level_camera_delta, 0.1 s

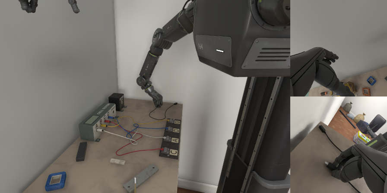R 91 474 1011, 4 100 8, 90 0 -44, 6, tips 12 29 104, 20 49 106, 5 46 105, -8 34 52, -17 34 47. L -213 -44 432, 0 100 0, 100 0 9, 81, tips 13 10 103, 18 -89 104, 3 -90 105, -11 -90 102, -24 -88 86. Base. Camera 487, 0 37 93, 100 -1 0

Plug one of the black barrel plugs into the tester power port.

R499497500500499500494t502510497i499494498m499494498r500500498l500499499 L500500500500500500500 B500500500
